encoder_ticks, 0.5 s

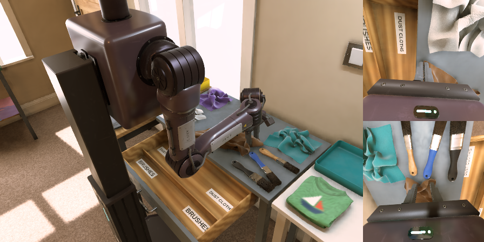R joints -3 -5 3 105 -43 -96 -51, 439 -171 892, 12 0 -99, -99 0 -12, 34. L joints 23 39 -62 106 -72 -54 43, 319 128 818, 8 0 -100, 100 0 8, 2. Torso joints 847. Base. Camera -241 -683 1613, 45 67 -59, 78 -61 -10
2009,1995,2077,3245,1563,952,1471,34,2308,2496,1340,3250,1229,1429,2534,2,847,0,0,2048

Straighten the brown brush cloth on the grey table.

2001,2011,2047,3255,1552,971,1476,34,2321,2510,1351,3322,1180,1394,2615,3,846,0,0,2048
